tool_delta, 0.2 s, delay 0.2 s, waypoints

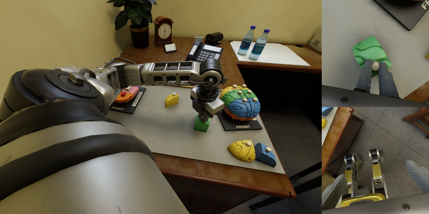R 307 129 -64, 0 100 0, 58 0 -81, 110. L 165 405 348, 14 99 8, 46 0 -89, 14. Base. Head 54 45. Camera 1232, 0 71 71, 100 0 0

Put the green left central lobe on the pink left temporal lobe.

R500499500 L505500470500500501486 B500500500
